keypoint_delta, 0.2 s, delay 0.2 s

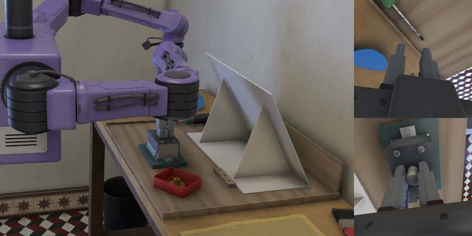R 6 569 1470, 0 100 1, -95 1 -33, 19. L 13 529 1750, 0 100 0, -50 0 -87, 24. Base. Camera 1486, 2 34 94, 100 -7 0

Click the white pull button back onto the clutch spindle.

R501505500481500493516499505 L502501501499500501499500501 B500500500
